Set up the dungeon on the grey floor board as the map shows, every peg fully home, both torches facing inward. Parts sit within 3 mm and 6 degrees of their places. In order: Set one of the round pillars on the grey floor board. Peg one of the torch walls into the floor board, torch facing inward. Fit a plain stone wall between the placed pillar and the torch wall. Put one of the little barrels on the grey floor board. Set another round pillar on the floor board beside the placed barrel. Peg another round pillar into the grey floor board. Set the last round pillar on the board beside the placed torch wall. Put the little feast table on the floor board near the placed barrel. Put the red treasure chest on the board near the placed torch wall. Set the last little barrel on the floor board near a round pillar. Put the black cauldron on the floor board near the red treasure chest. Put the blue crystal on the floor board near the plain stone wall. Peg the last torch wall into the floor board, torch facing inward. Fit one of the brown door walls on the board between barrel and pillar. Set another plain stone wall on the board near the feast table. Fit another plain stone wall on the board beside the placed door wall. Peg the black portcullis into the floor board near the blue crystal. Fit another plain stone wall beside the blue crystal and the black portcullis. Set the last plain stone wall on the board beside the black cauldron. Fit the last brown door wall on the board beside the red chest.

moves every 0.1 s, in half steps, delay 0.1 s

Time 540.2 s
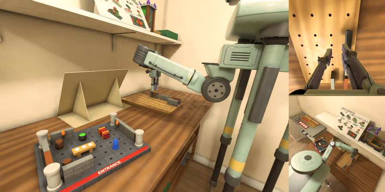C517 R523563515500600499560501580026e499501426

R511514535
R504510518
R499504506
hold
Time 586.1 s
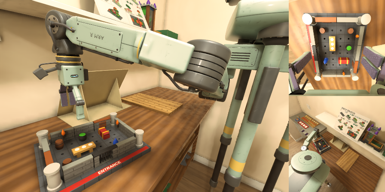C517 R445548349500600500434500575120e530506323

hold
hold
hold
hold
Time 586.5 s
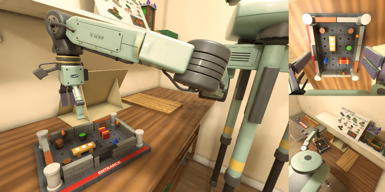C517 R445548349500600500434500575120e530506323

done
